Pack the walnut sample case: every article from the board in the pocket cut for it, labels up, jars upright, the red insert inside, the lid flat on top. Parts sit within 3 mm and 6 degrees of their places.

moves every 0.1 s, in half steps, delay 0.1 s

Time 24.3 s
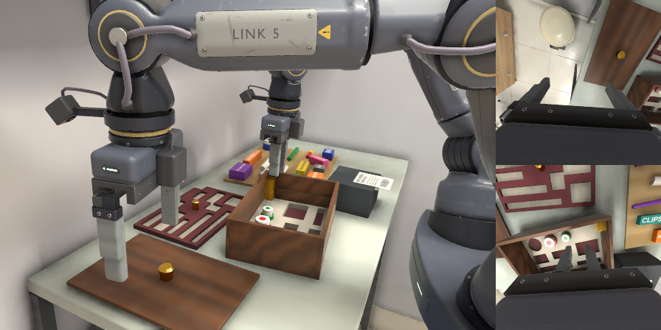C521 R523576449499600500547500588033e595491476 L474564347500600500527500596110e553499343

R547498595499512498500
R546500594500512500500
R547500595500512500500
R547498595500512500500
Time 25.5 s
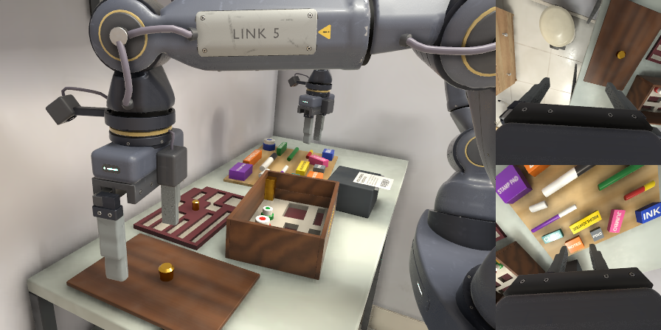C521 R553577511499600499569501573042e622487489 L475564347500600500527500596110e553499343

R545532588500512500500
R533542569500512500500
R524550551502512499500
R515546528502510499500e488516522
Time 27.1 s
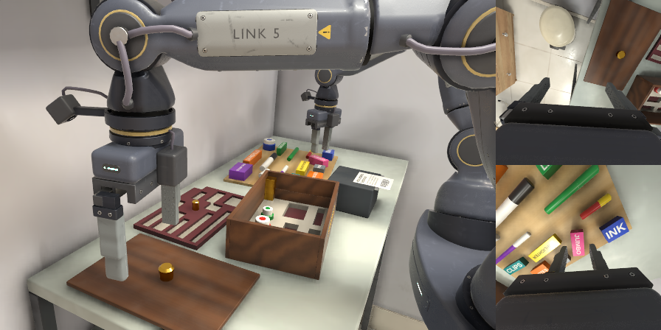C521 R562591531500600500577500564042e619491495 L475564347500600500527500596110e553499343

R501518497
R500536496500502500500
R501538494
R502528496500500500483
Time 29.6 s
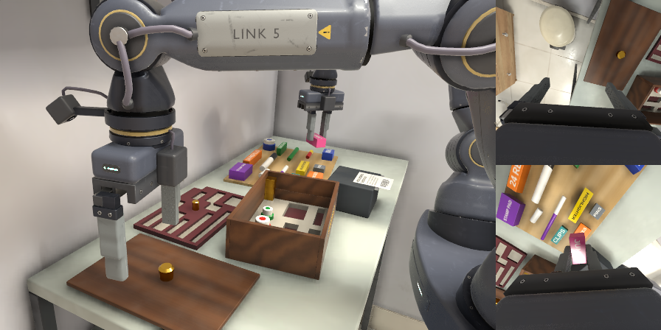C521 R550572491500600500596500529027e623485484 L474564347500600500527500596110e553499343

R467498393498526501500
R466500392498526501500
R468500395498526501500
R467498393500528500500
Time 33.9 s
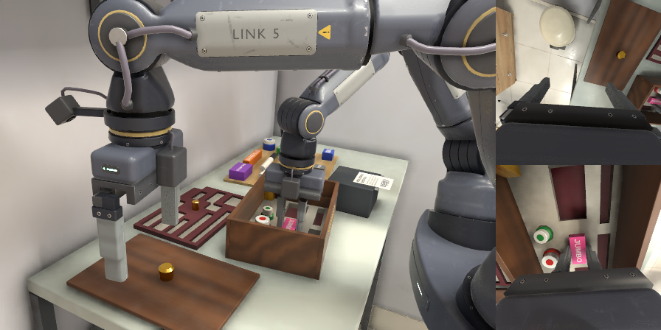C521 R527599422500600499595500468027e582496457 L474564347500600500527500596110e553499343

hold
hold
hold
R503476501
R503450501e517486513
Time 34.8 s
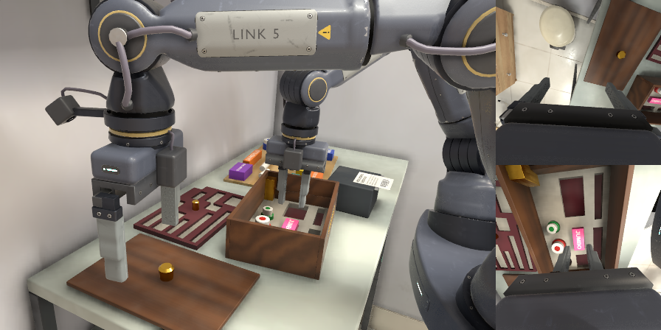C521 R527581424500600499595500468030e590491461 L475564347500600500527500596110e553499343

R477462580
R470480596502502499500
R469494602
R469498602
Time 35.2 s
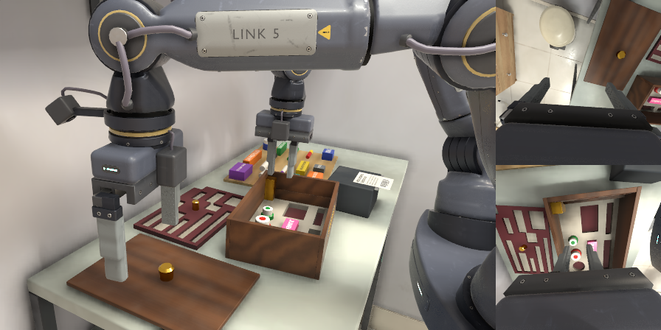C521 R521575444500600499594500467041e591491468 L474564347500600500527500596110e553499343

R468500604
R468500604501502502500
R469500602
R469500602
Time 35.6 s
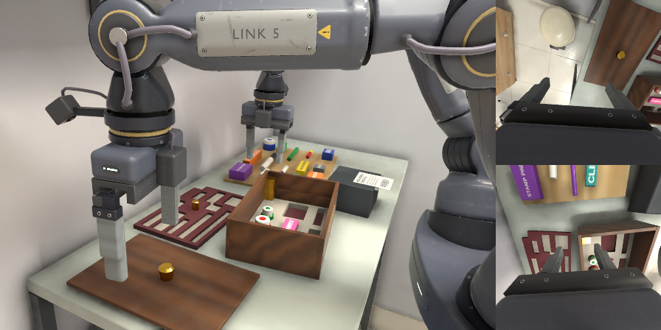C521 R513576466500600500594500466060e588495475 L474564347500600500527500596110e553499343

R468502604
R469508602500502500500e471538537
R469520599e467544537
R472532592503502501500e465546531
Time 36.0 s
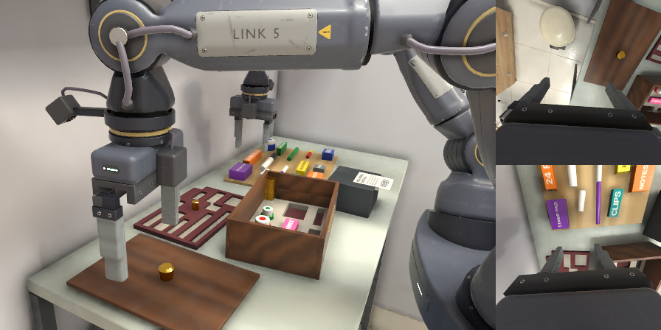C521 R506578488500600499594500466060e582502483 L474564347500600500527500596110e553499343

R477548573
R486556549
R492548526
R498536513
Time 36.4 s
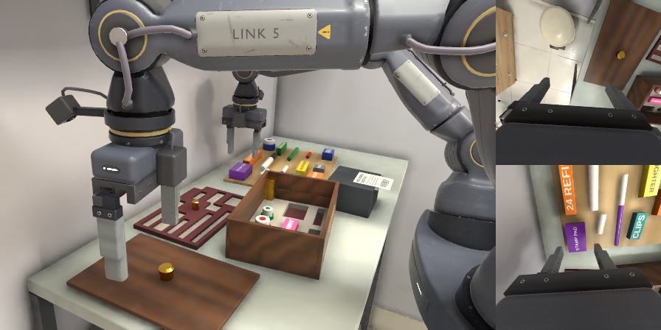C521 R502589501500600500594500465060e577510487 L474564347500600500527500596110e553499343

R501516502
hold
hold
hold
hold
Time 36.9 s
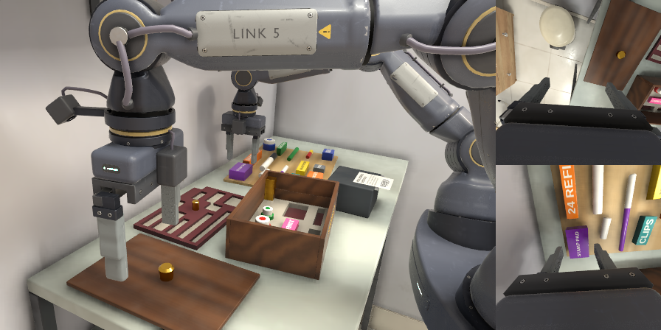C521 R502591501500600501594500465060e577511487 L475564347500600500527500596110e553499343

R503516501
R501532502498500501500
R502534503
R503524501500500500482
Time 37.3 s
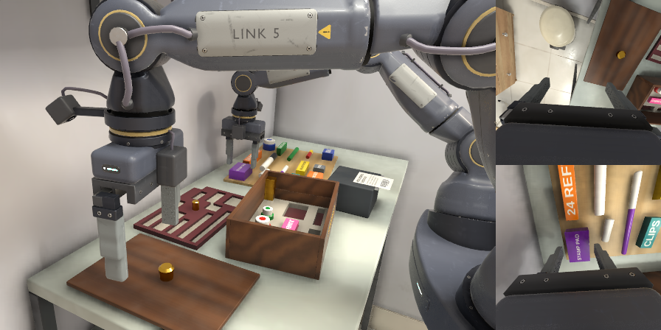C521 R502596501500600500594500465060e576513488 L474564347500600500527500596110e553499343

R502514499
R502506499
hold
hold
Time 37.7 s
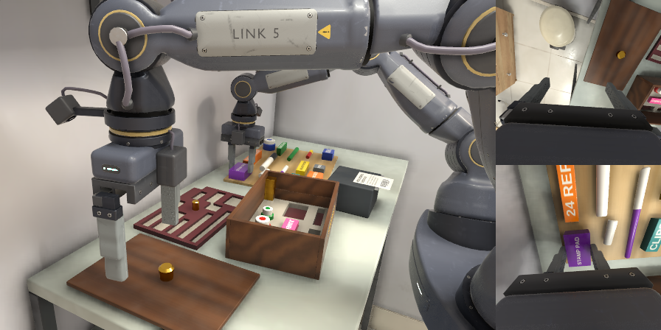C521 R502599501500600500594500465045e575513488 L475564347500600500527500596110e553499343

hold
R502474499500500500497
R502446499500500500497
R505418492500498500497
R512406481
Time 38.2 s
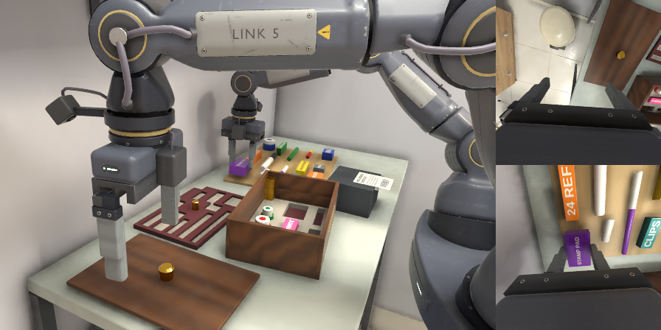C521 R502591501500600500594500465045e577510487 L474564347500600500527500596110e553499343

R526410455
R541428430
R551454415
R554472408
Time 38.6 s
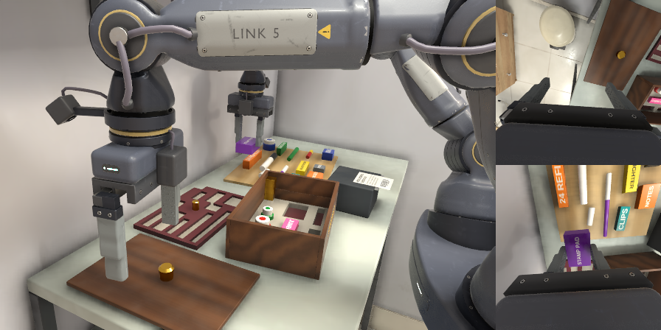C521 R508574489500600500594500466045e587498481 L475564347500600500527500596110e553499343

R556486404500498500500e545462482
R558492403
R558496403
R557500401
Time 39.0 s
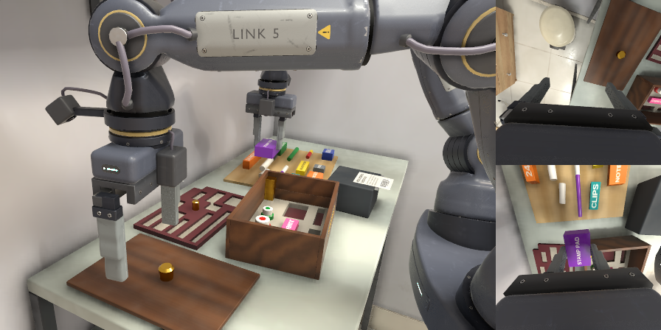C521 R520571468500600501594501467045e597490477 L475564347500600500527500596110e553499343

R556506404
R552516409
R541538433498498501500
R526560458
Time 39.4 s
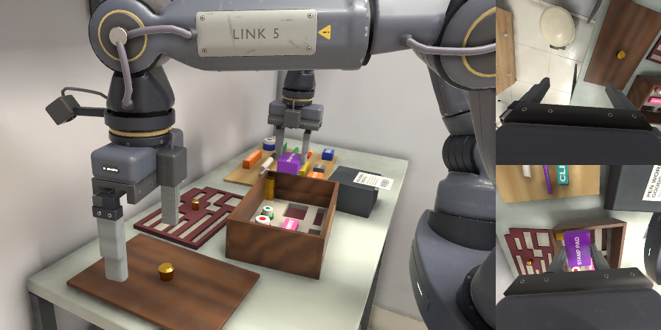C521 R532574448500600501594501467045e601487472 L475564347500600500527500596110e553499343

R511576484
R504582495499500498500
R503564501
R503542501
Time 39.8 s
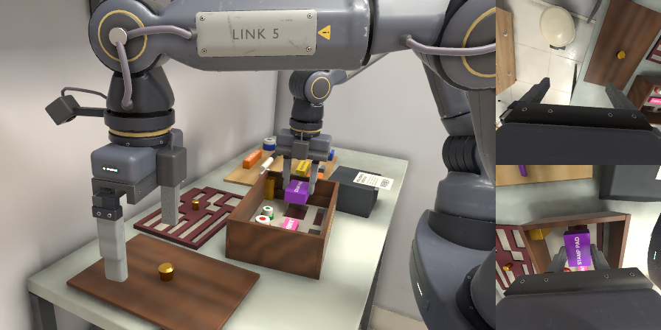C521 R534591444500600500595500467045e594490470 L474564347500600500527500596110e553499343

R501518502
hold
hold
R503498501
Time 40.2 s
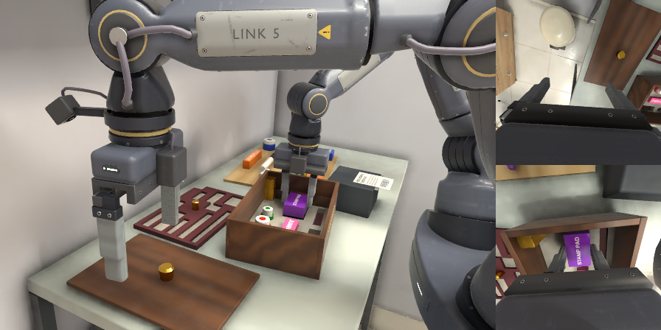C521 R534595444500600500595500467045e593491470 L474564347500600500527500596110e553499343

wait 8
R502500499503498501500
hold
R503500501
R501504502
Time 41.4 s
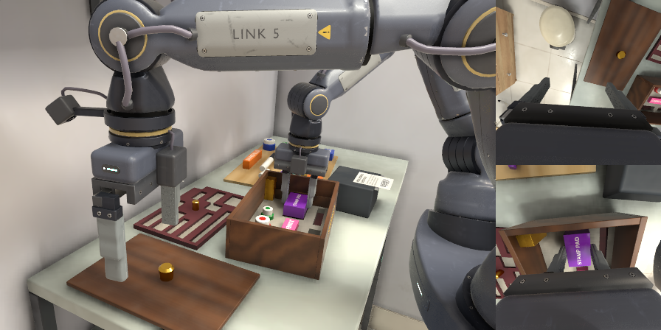C521 R534595444500600501595501468045e592491469 L474564347500600500527500596110e553499343

R501508502
R503512501
R503516501
hold
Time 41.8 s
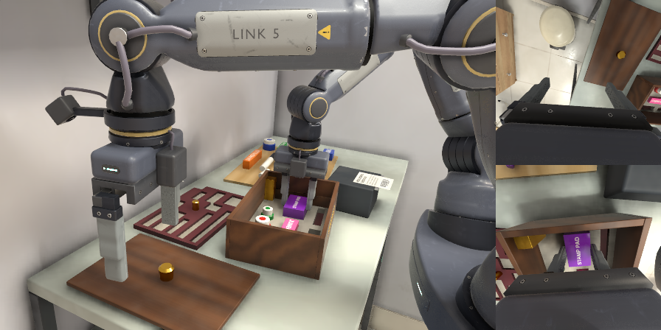C521 R534597444500600501595501468045e591491469 L474564347500600500527500596110e553499343

hold
hold
R503500501500500500503
hold
hold
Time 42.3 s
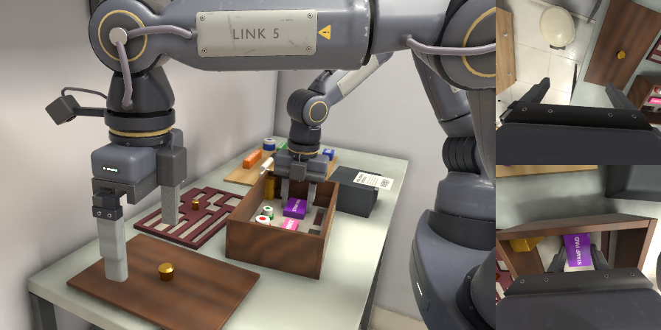C521 R534599444500600501595500468045e591492469 L474564347500600500527500596110e553499343

hold
hold
hold
R500474500
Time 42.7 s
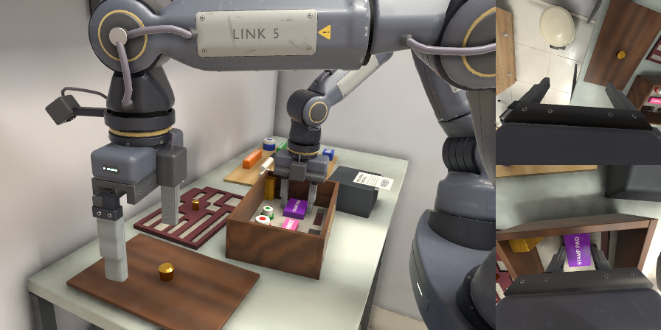C521 R534599444500600501595500468048e591492469 L474564347500600500527500596110e553499343

R500446500e525488513
R502422499
R501416506
R502424534
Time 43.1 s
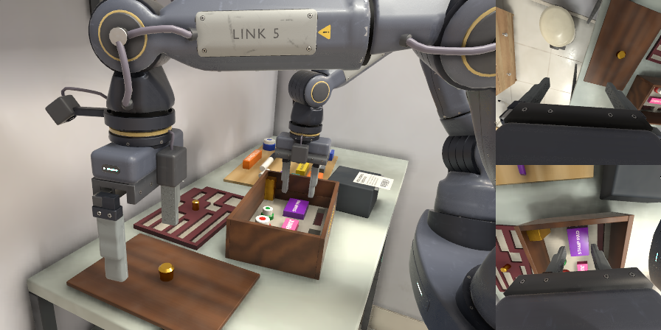C521 R534584445500600501595501468048e598488471 L475564347500600500527500596110e553499343

R503444566500500500476
R504466594
R504486606
R504496613500502500500
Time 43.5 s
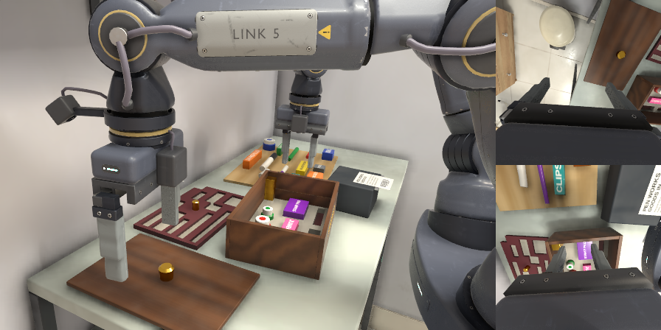C521 R534576463500600501595500468048e605487477 L474564347500600500527500596110e553499343

R504498613
R504498613
R506500612500500500500
R505500610
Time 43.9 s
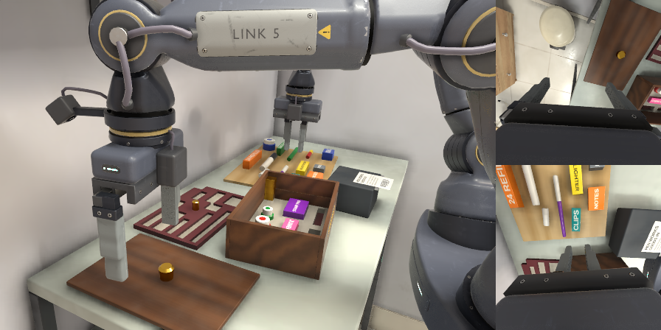C521 R535576487500600500594500467024e608488483 L474564347500600500527500596110e553499343

R503500611500502500500
R504500613
R505500610
R506500612
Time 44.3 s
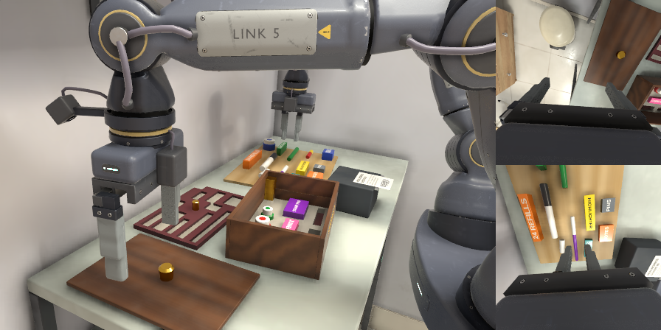C521 R535576512500600500594500467024e606491489 L474564347500600500527500596110e553499343

R504502613501502502500e482530539
R504506608
R504510608
R504520608
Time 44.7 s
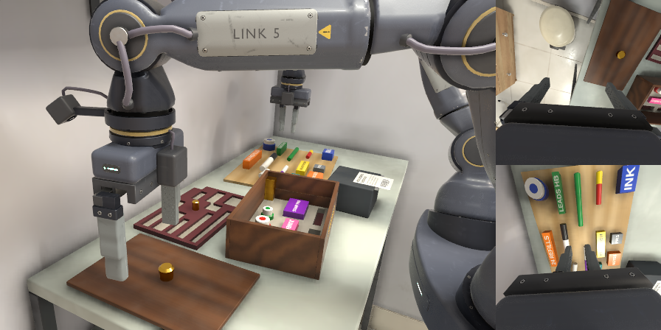C521 R536577537500600500594500466024e601499498 L475564347500600500527500596110e553499343

R505530603500502500500
R503542585
R502550564
R502546537
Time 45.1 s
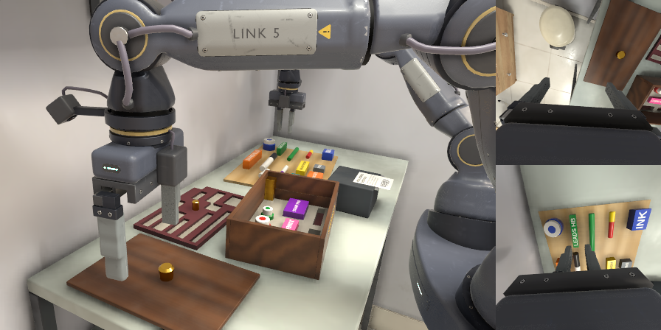C521 R536586556500600499594500465024e595511507 L474564347500600500527500596110e553499343

R501534513
R501518502
hold
hold
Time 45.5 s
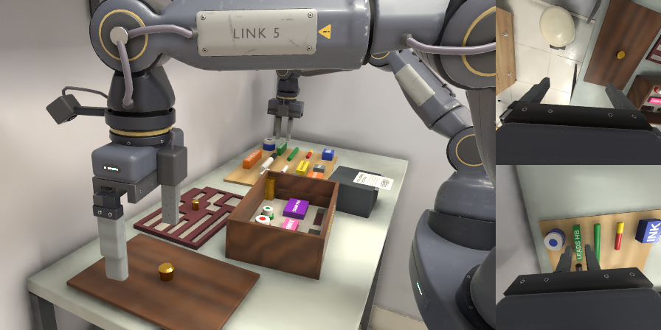C521 R536591558500600500594500465024e594513508 L475563347500600500527500596110e553499343

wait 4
R502498496
hold
R501498497
hold
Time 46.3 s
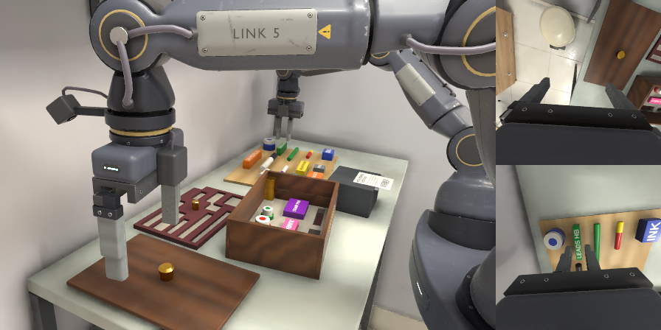C521 R536591557500600500594500465024e594512508 L475564347500600500527500596110e553499343

hold
R500514500
R500530500
R500532500
R502522499500500500487
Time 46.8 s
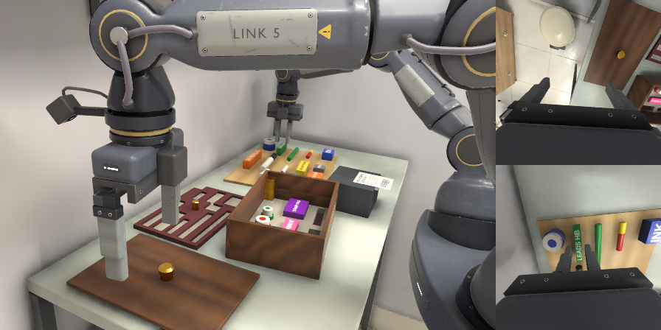C521 R536595558500600500594500465024e593514509 L475564347500600500527500596110e553499343

R502512499
R502506499
hold
hold
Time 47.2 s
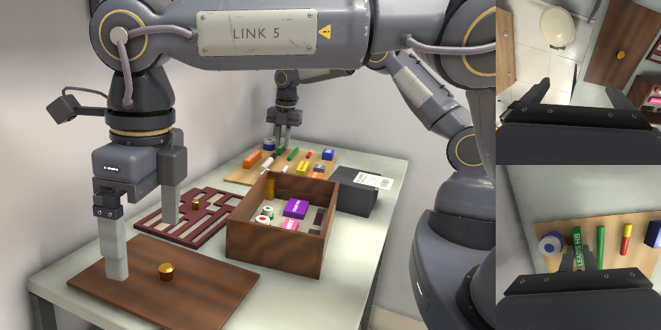C521 R536598558500600500594500465014e593515509 L475564347500600500527500596110e553499343

hold
R502476499
R501450497
R502422492
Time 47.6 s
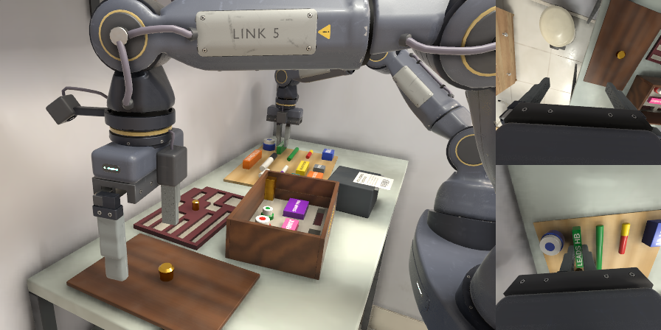C521 R536593558500600500594500465014e593513508 L474564347500600500527500596110e553499343

R503412479
R506416452501498497500
R505432424
R508452406499500498500
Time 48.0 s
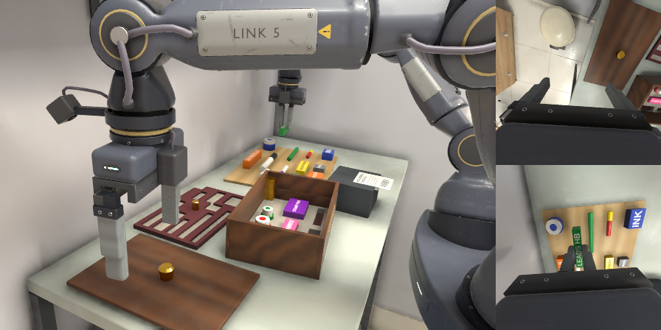C521 R536576548501600500594499466014e598503501 L475564347500600500527500596110e553499343

R510466398e538450462
R510480395499500498500
R509488393
R509492393499498498500
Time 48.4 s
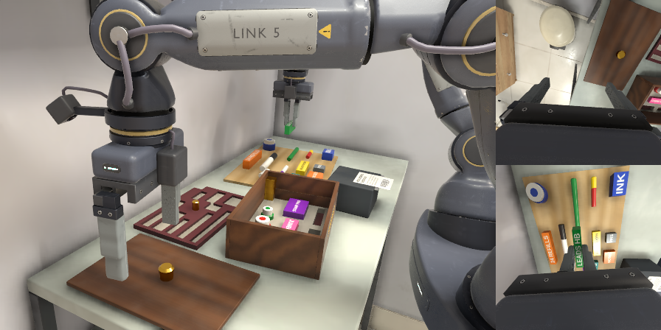C521 R538571525502600500594499466014e606493493 L475564347500600500527500596110e553499343

R508496391
R509498393498500497500
R510498395
R509498396
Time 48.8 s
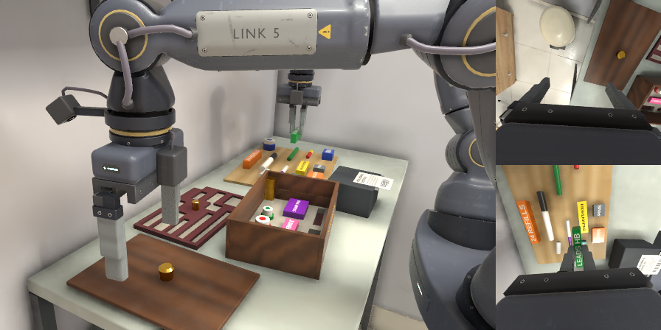C521 R540571501503600499594497466014e611488486 L474564347500600500527500596110e553499343

R509498393
R510498390499498498500
R509498393
R509498393496500498500
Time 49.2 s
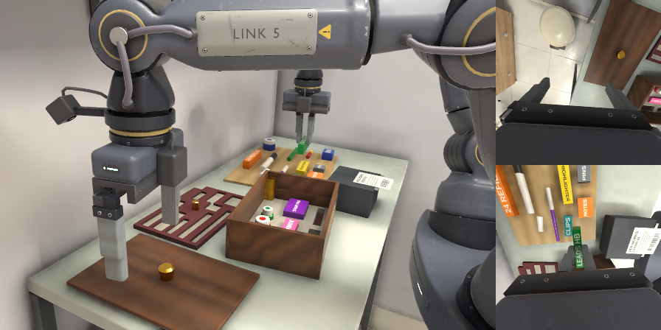C521 R541571478504600499594496467014e613485481 L474564347500600500527500596110e553499343

R509498393
R510500395499500498500
R509502393
R511510392499498498500e472502477
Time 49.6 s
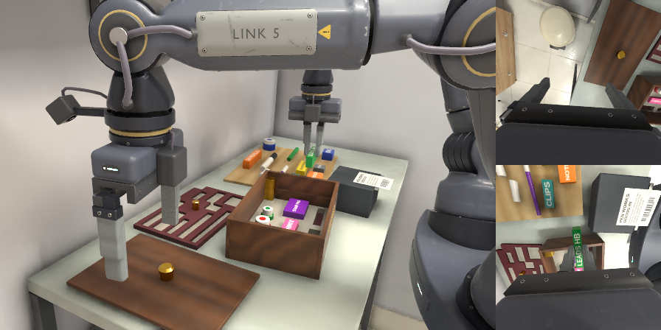C521 R543571454505600499594495467014e610484476 L474564347500600500527500596110e553499343

R511522404e466506479
R510544433
R508564464
R506574487
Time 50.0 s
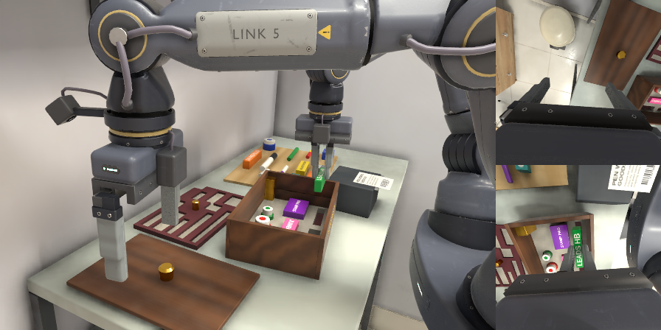C521 R545580439506600499594494468014e603486472 L474564347500600500527500596110e553499343

R507576496
R507558500499500498500
R506538501
R503516501
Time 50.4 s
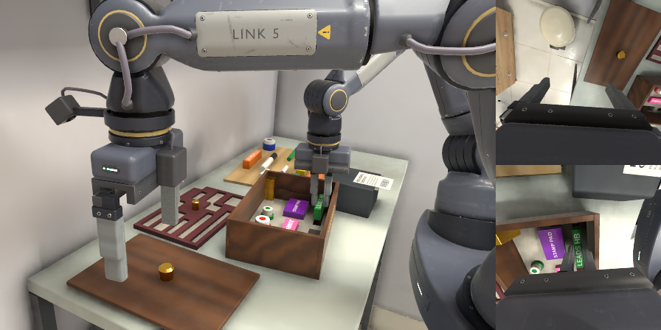C521 R546594438507600498594493468014e597488470 L474564347500600500527500596110e553499343

hold
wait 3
R501500502
R502500503
hold
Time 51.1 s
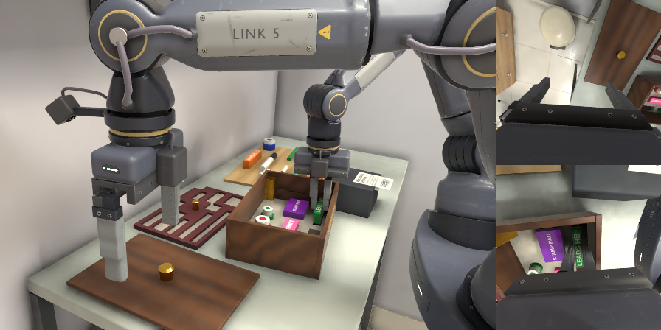C521 R546594439507600498594493468014e597489470 L474564347500600500527500596110e553499343

hold
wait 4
R503500501501500502500
R503500501503498501500
hold
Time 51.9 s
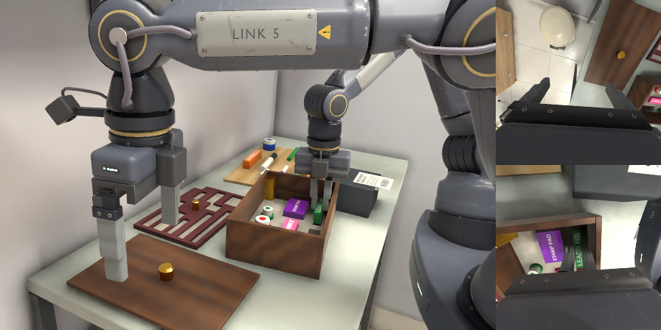C521 R546594439507600499595493468014e597488470 L474564347500600500527500596110e553499343

hold
R502502499
R502508499
R503514501
